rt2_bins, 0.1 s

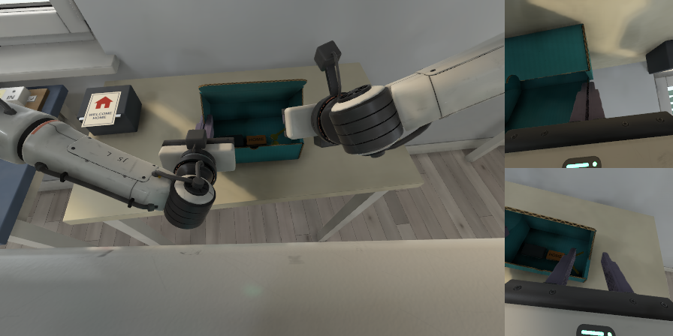R 483 -116 127, 70 5 -72, 13 -99 5, 56. L 498 97 97, 92 4 -38, -4 100 1, 2. Base. Head -1 60. Camera 136 -1 507, 50 -1 -87, -2 -100 0

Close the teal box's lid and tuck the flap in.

0 121 125 132 120 135 137 144 128 128 128 128 128 128 255 128 128 128 128 128
